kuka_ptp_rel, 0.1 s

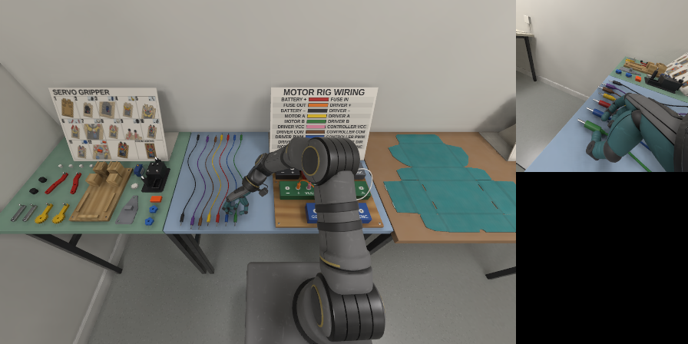R joints -2 51 19 96 -144 -56 91, 357 237 14, -52 0 -86, 1 100 0, 12, tips 14 22 90, 14 57 92, 6 37 62. Torso joints 557. Base. Head 0 52. Camera 15 159 703, 62 0 -79, 0 -100 0

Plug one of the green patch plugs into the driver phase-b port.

PTP_REL {A1 0.07, A2 0.06, A3 0.11, A4 0.86, A5 0.27, A6 0.76, A7 -0.59}
GRIP(12.8)
